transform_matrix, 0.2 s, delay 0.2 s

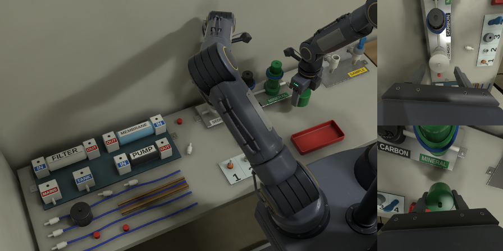R 437 -117 76, 0 0 -100, 35 -94 0, 58. L 547 145 178, 0 0 -100, -99 14 0, 72. Base. Camera -337 638 1281, 55 -24 -80, -41 -91 0
right matrix: 0.937 0.349 -0.001 0.437 0.349 -0.937 -0.001 -0.117 -0.001 0.001 -1.000 0.076; gripper: 0.058
left matrix: -0.141 -0.990 -0.001 0.547 -0.990 0.141 0.002 0.145 -0.002 0.002 -1.000 0.178; gripper: 0.072
base: 0.000 0.000 0.000

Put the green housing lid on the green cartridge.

right matrix: 0.729 0.684 0.000 0.469 0.684 -0.729 0.000 -0.107 0.000 0.000 -1.000 0.162; gripper: 0.049
left matrix: 0.187 -0.982 0.001 0.512 -0.982 -0.187 0.001 0.239 -0.001 -0.001 -1.000 0.202; gripper: 0.082
